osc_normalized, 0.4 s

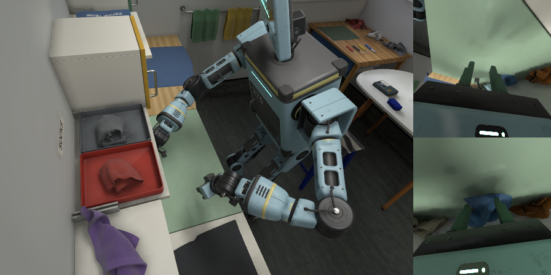R 705 -26 27, 66 11 -74, -15 99 1, 54. L 453 220 136, 17 -51 -84, 94 33 0, 35. Base. Camera 697 667 1012, -30 -59 -75, -93 35 10

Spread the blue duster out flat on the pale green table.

[0.002, 0.015, -0.014, 0.000, 0.000, 0.000, 0.02, 0.000, 0.000, 0.000, 0.000, 0.000, 0.000, 0.36, 0.000, 0.000, 0.000]
